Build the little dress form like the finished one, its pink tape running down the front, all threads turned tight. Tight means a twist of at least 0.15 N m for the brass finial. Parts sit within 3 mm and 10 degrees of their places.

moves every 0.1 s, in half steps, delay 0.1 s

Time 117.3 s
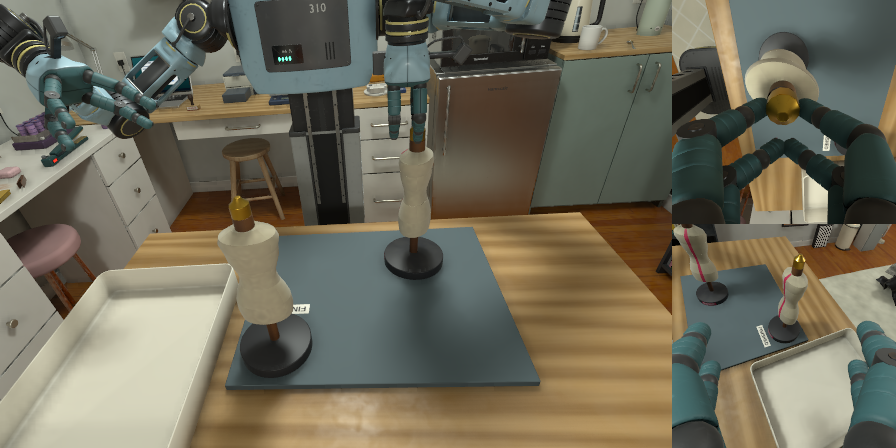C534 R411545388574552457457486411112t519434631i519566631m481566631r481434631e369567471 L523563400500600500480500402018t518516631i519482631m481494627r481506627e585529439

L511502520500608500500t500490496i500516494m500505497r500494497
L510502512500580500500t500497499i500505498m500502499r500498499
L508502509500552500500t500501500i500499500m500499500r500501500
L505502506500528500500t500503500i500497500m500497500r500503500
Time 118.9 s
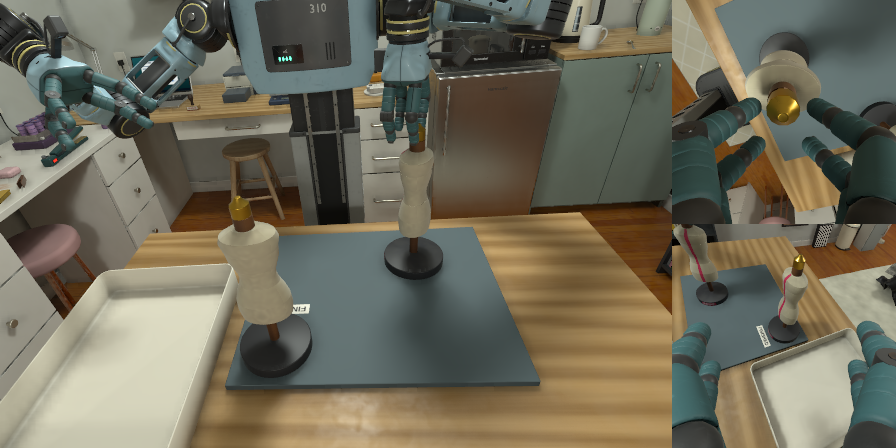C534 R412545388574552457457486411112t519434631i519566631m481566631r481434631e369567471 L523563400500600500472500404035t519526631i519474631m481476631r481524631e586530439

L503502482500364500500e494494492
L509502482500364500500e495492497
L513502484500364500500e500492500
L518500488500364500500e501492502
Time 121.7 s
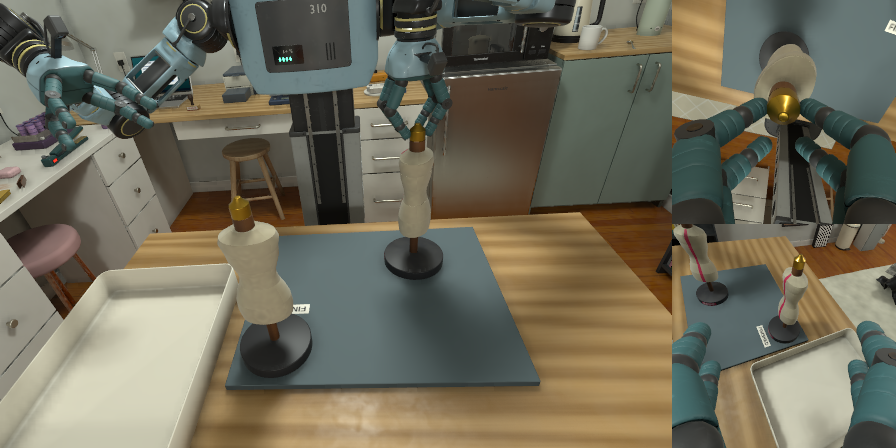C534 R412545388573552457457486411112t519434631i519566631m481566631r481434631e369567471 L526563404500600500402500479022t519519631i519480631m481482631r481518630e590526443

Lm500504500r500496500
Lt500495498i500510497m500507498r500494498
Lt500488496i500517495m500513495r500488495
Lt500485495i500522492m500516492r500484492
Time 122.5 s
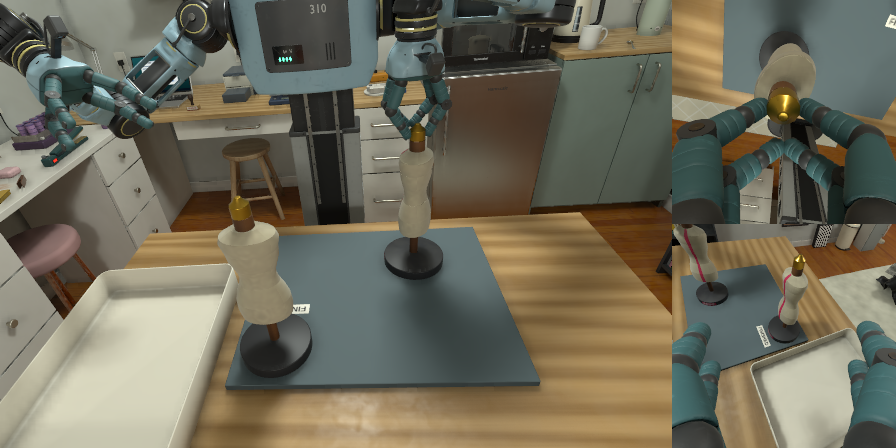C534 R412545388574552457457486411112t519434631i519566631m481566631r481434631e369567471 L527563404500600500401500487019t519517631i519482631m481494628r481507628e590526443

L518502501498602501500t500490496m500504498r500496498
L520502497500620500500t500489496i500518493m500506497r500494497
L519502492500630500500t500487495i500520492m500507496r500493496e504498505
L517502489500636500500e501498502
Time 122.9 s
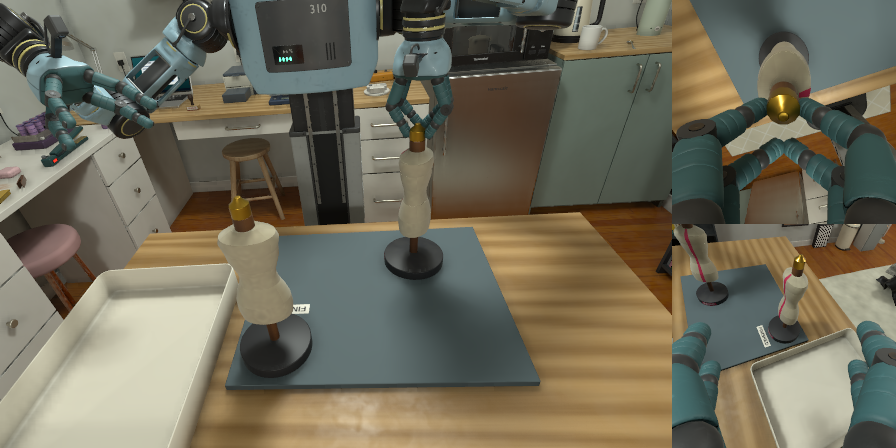C534 R412545388574552457457486411112t519434631i519566631m481566631r481434631e369567471 L530563403500600500412500547019t519517631i519482631m481494627r481506627e591527445

L514500486500636500500e500494500
L512502483500636500500
L506502482500636500500
L503502482500638500500
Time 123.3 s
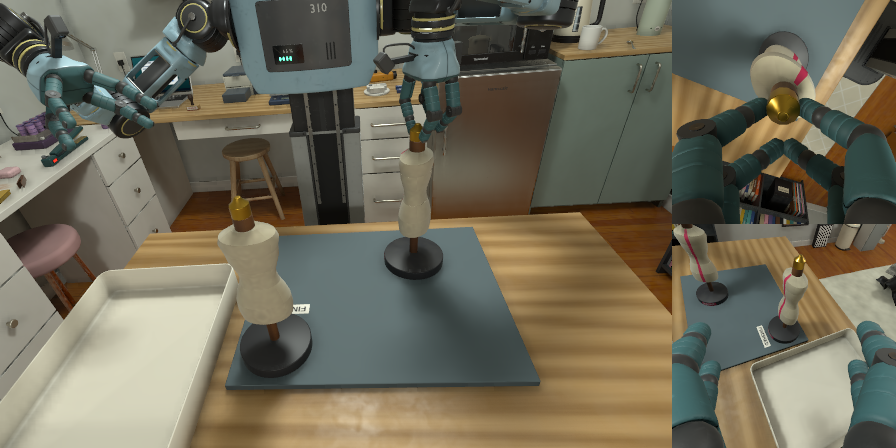C534 R412545388573552457457486411112t519434631i519566631m481566631r481434631e369567471 L532563400500600500474500597019t519517631i519482631m481494627r481506627e592527445

L498500481500638500500
L493500482500638500500
L490502485500636500500e485496484
L487502487498636501500
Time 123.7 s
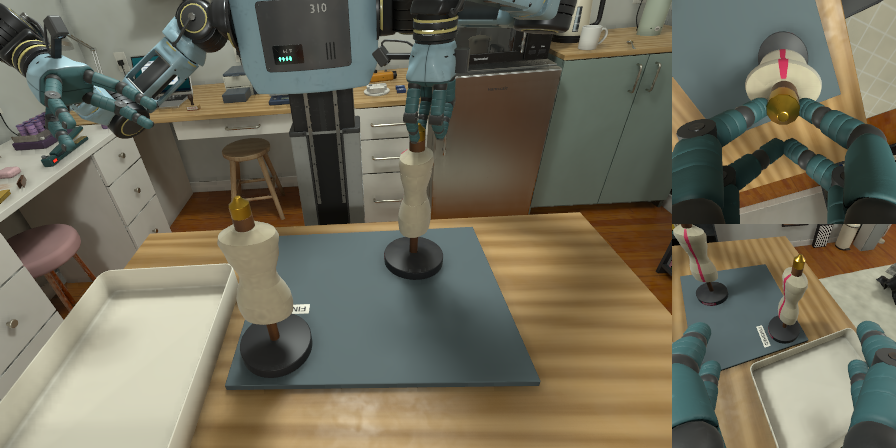C534 R412545388573552457457486411112t519434631i519566631m481566631r481434631e369567471 L532563397500600500553500585019t519517631i519482631m481494627r481506627e590528443

L482502491498636501500
L481502495500638500500
L479502499500638500500
L478500502500636500500e483494485
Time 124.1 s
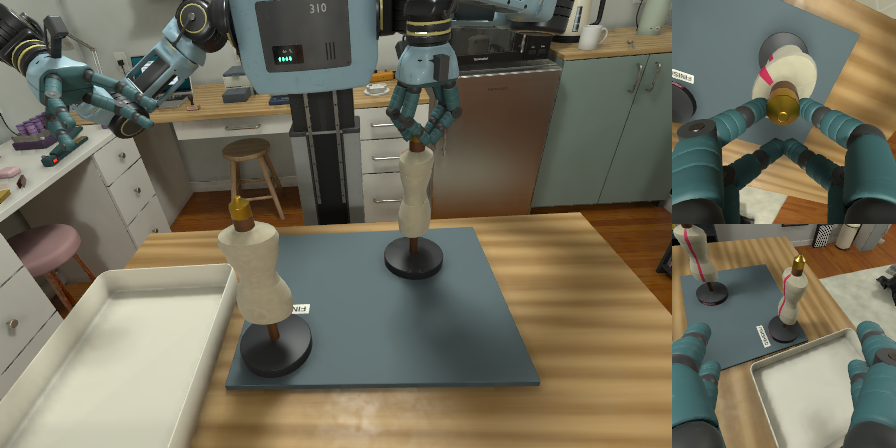C534 R412545388573552457457486411112t519434631i519566631m481566631r481434631e369567471 L529563394500600500598500518019t519516631i519482631m481494627r481506627e587529441

L479500506500636500500
L482500512500636500500
L483502517500638500500
L487502518500636500500
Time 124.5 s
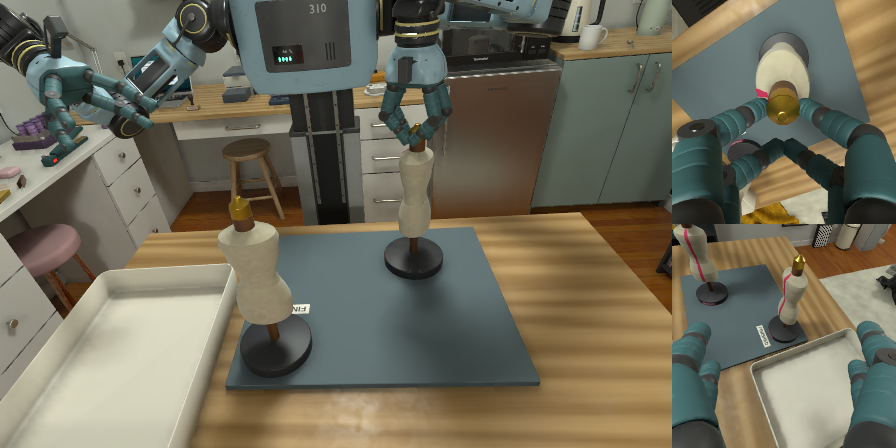C534 R412545388574552457457486411112t519434631i519566631m481566631r481434631e369567471 L525563395500600500580500440019t519517631i519482631m481494627r481506627e585529438

L489502522498636501500
L494502525500636500500e503498500
L499502524500636500500e505494503
L503502526500636500500
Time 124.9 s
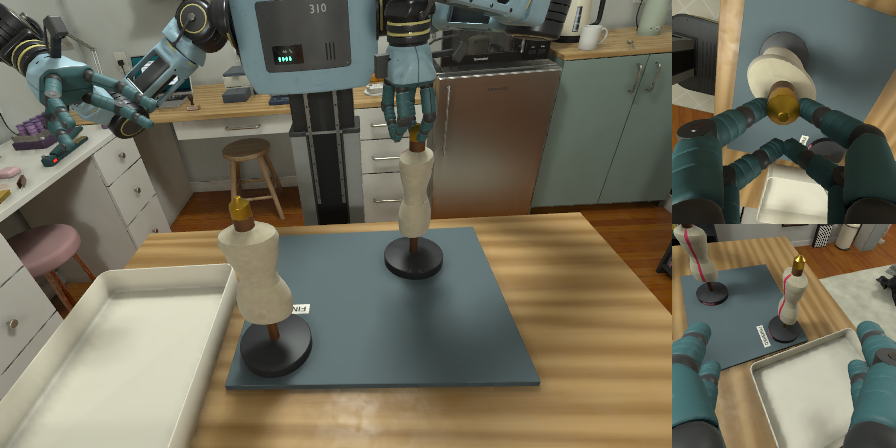C534 R412545388574552457457486411112t519434631i519566631m481566631r481434631e369567471 L523563398500600500511500401019t519517631i519482631m481494627r481506627e585530438

L506502523500630500500
L509502521500618500500
L510502515500594500500t500494498i500511496m500504498r500497498
L509502511500566500500t499500500i500499500m500500501r500500501
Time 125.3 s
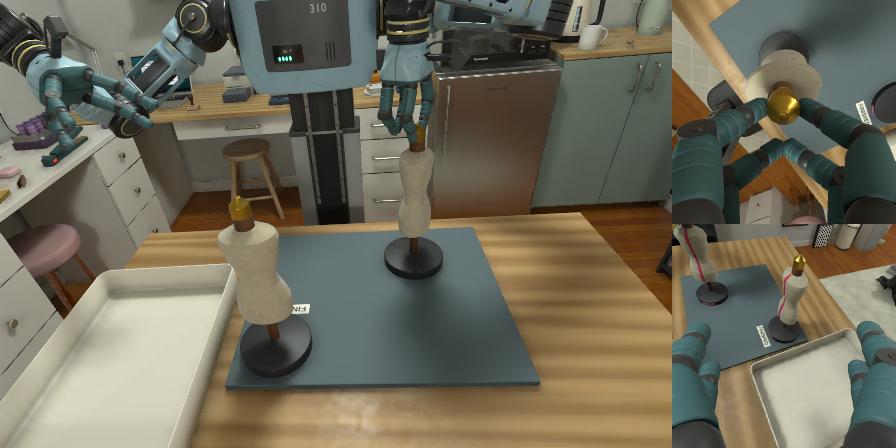C534 R412545388574552457457486411112t519434631i519566631m481566631r481434631e369567471 L523563402500600500439500420019t519517631i519482631m481494627r481506627e586530440

L506502508500540500500t500502500i500498500m500498500r500502500
Lt500504500i500496500m500496500r500504500
Lt500507500i500493500m500489501r500511501
Lt500507500m500487503r500513503
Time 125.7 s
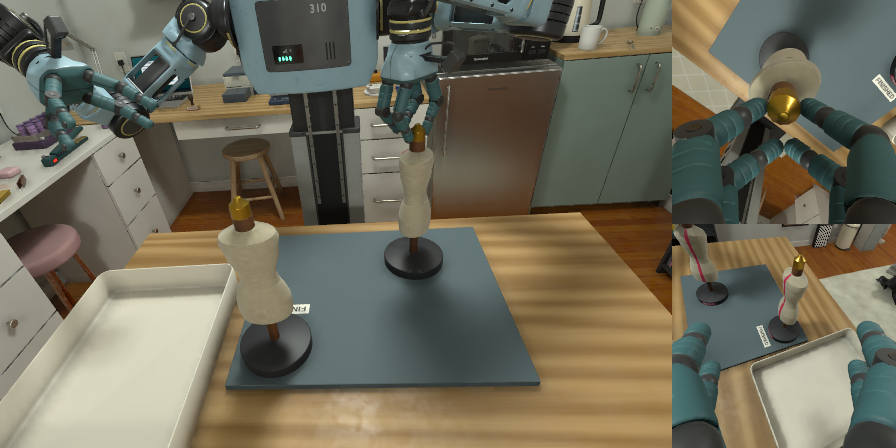C534 R412545388574552457457486411112t519434631i519566631m481566631r481434631e369567471 L524563403500600500422500437025t519520631i519479631m481491627r481509627e587531441

Lt500504500i500497500m500487503r500513503
Lm500491502
L500500500500490500500m500494501r500506501
L499500498500474500500
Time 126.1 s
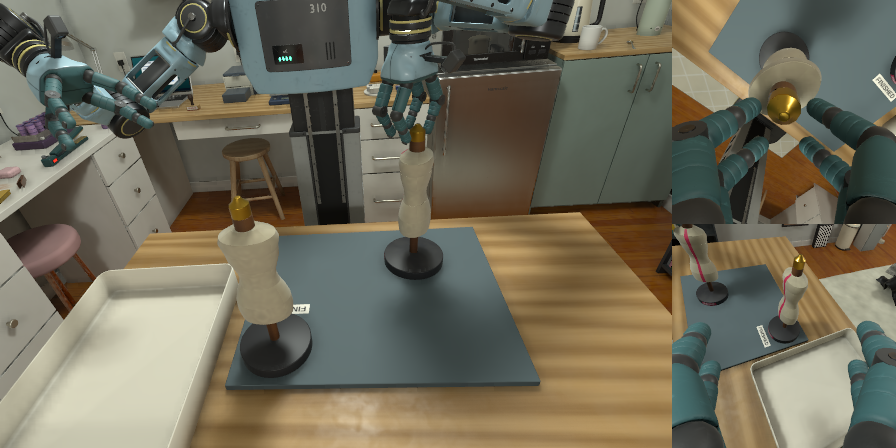C534 R412545388574552457457486411112t519434631i519566631m481566631r481434631e369567471 L524563403500600500422500437035t519525631i519474631m481478630r481522630e587531441

L495500494500448500500m500498501r500502501
L492500491500418500500e491488489
L493502485500392500500
L496502483500374500500
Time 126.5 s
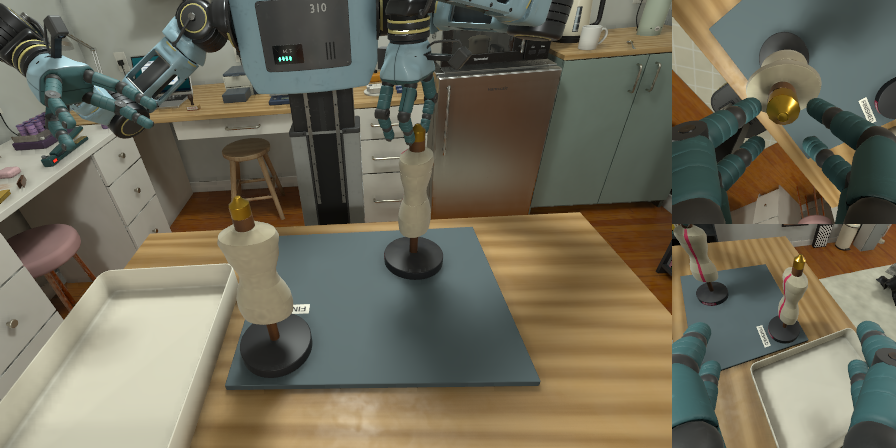C534 R412545388573552457457486411112t519434631i519566631m481566631r481434631e369567471 L523563401500600500449500414035t519525631i519474631m481475631r481525631e586530440

L499502480500364500500
L503502482500358500500
L508502481499356498500e496492495
L512502483499356498500e497490497
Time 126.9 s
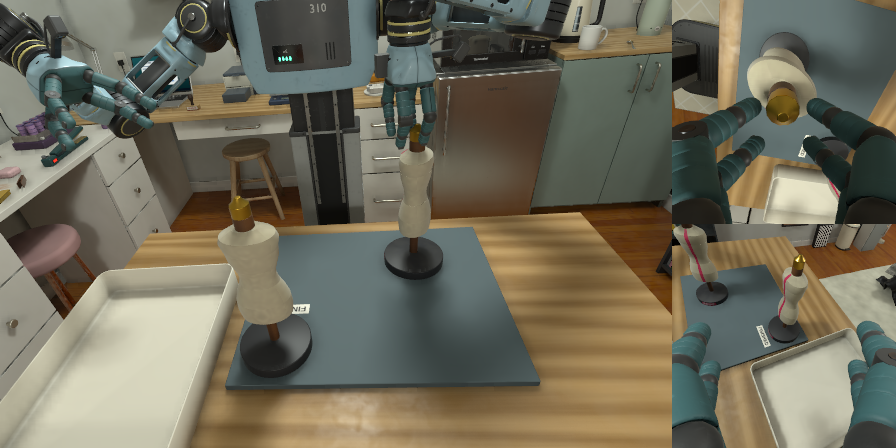C534 R412545388573552457457486411112t519434631i519566631m481566631r481434631e369567471 L523563398500600501527501404035t519525631i519474631m481475631r481525631e585530438

L517500486499356498500e501488504
L521502491498358501500e508494507
L523500494498358501500e510496510
L523500497498358501500e510496510
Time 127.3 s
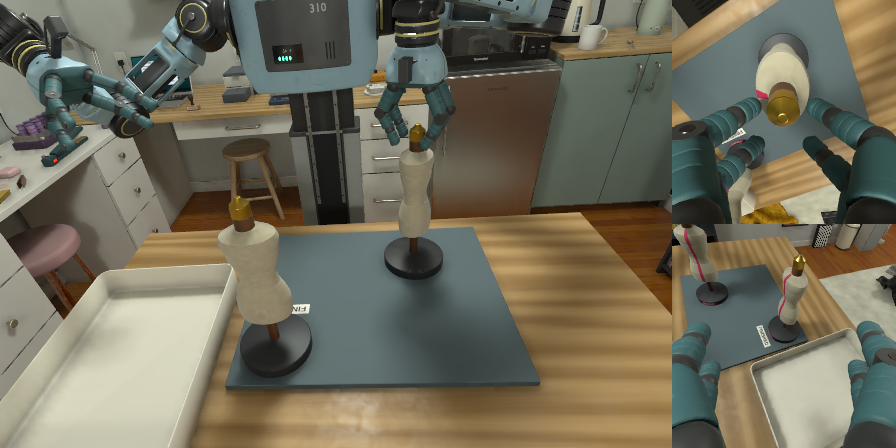C534 R412545388574552457457486411112t519434631i519566631m481566631r481434631e369567471 L526563395500600500591500459035t519525631i519474631m481475631r481525631e585529439

L524502501500356500500e512496511
L523502507500356500500e513494513
L521502514500356500500e514494514
L518502519500356500500e515494516
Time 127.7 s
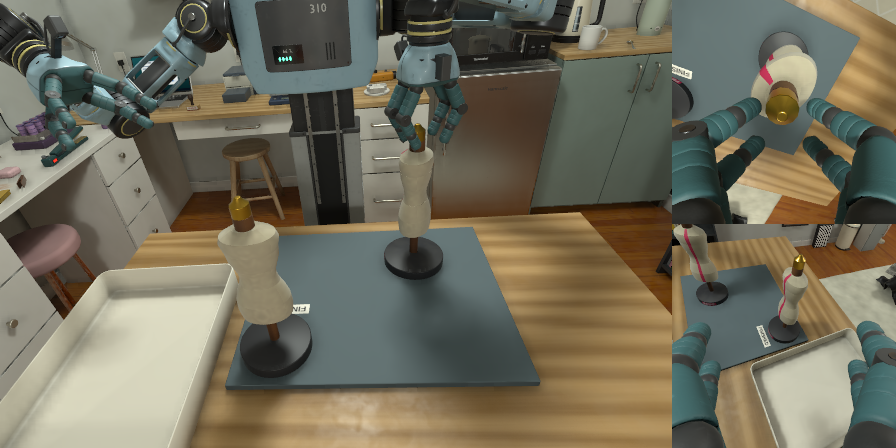C534 R412545388574552457457486411112t519434631i519566631m481566631r481434631e369567471 L530563395500600500591500542035t519525631i519474631m481475631r481525631e588528441

L515502522500358500500e514496514
L510502522500358500500e509494511
L506502523500358500500e506494508
L502502524500356500500e506494508
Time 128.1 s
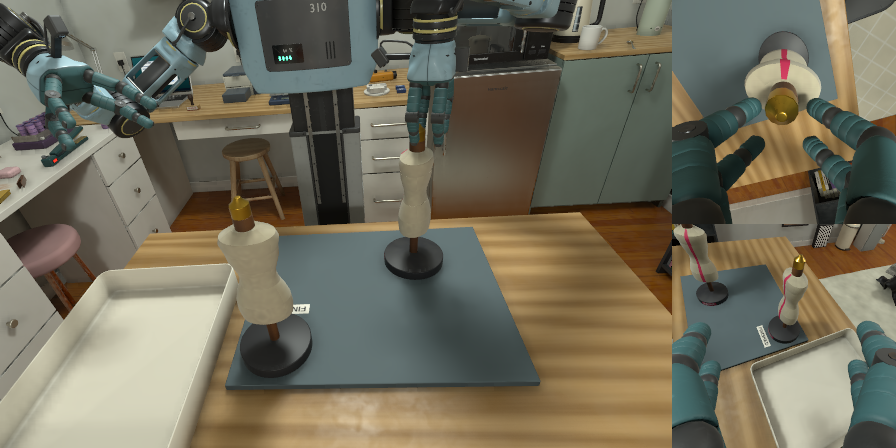C534 R412545388574552457457486411112t519434631i519566631m481566631r481434631e369566471 L532563398500600500527500596035t519525631i519474631m481475631r481525631e590528444

L496500524500356500500e504492505
L490500523500356500500
L488500520500364500500t500498500i500504499m500504499r500496499
L487502516500378500500t500490497i500516495m500516495r500484495
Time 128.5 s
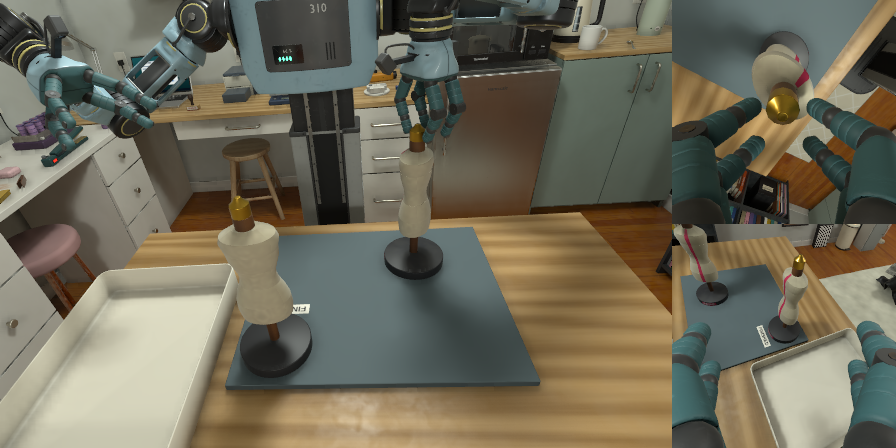C534 R412545388574552457457486411112t519434631i519566631m481566631r481434631e369567471 L531563402501600500444500583035t519525631i519474631m481475631r481525631e592527445

L489502512498402501500t500490500i500510500m500510500r500489500
L492502509498430501500t500489501i500510501m500510501r500490501
L495502507500458500500t500499500i500504499m500501500r500499500
L498504504500480500500t500491495i500519492m500513493r500487493
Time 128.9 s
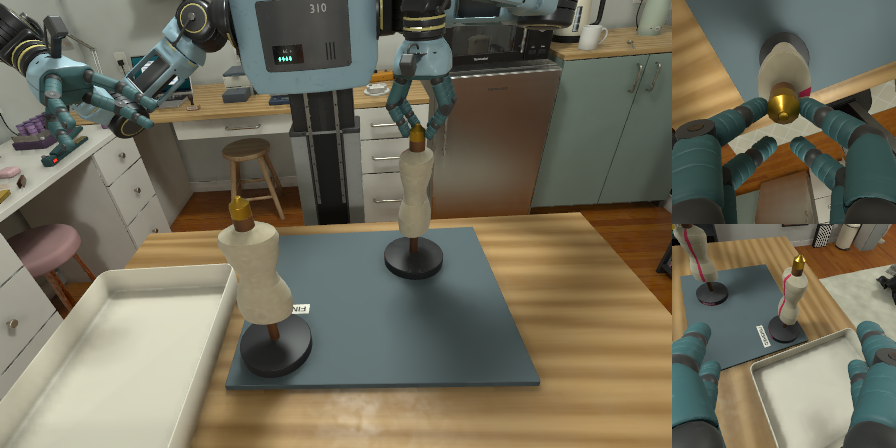C534 R412545388574552457457486411112t519434631i519566631m481566631r481434631e369567471 L529563403500600499408500540022t519518632i519480632m481487631r481513631e591527445

Lt500482490i500531482m500524485r500476485
Lt500480490i500534481m500525484r500475484
Lt500480492i500532484m500518490r500482490
Lt500486495i500523490m500510496r500490496
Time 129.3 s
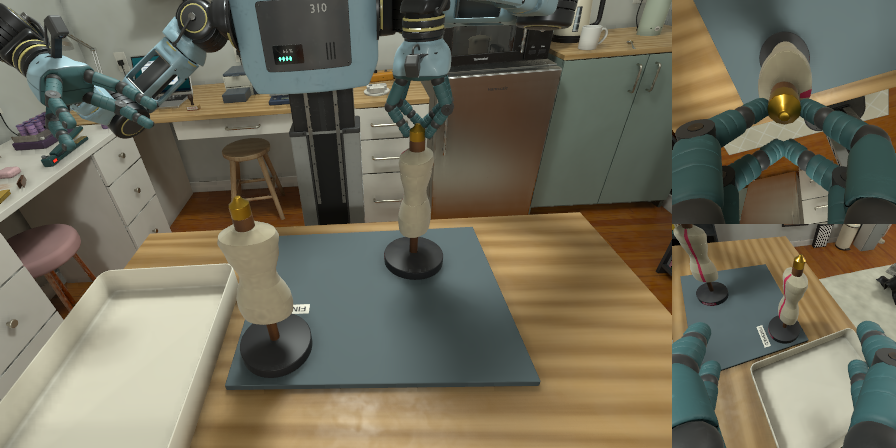C534 R412545388573552457457486411112t519434631i519566631m481566631r481434631e369567471 L529563404500600500406500535019t518518630i519482630m481495626r481505626e591527445

L501500502500508500500t500491497i500516494m500504499r500496499
L503502500500524500500
L507502499501550502500i500517494
L510502497500578500500e503496503
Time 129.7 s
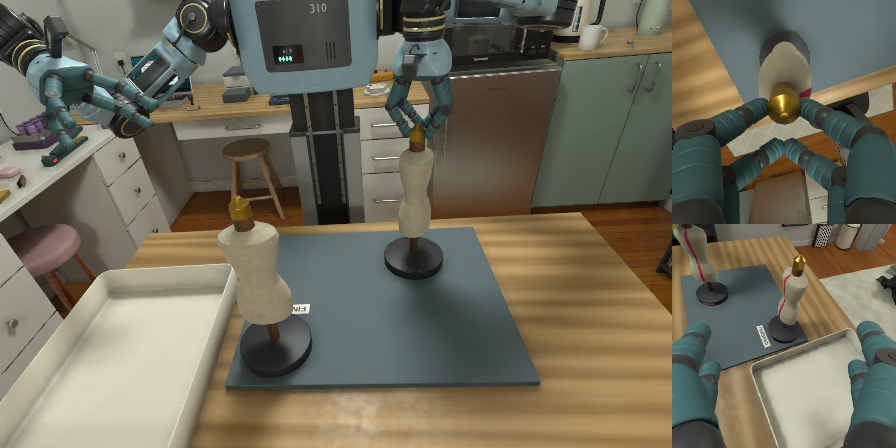C534 R412545388573552457457486411112t519434631i519566631m481566631r481434631e369567471 L529563403500600500410500543020t518518630i519482630m481494627r481506627e591527445

L512502493500602500500t500489497i500519493m500507497r500493497e501494502
L513502487500620500500t500487496i500523490m500510495r500490495
L512504486500630500500t500485494i500526488m500513493r500487493
L509504482500636500500t500483493i500529486m500516491r500484491
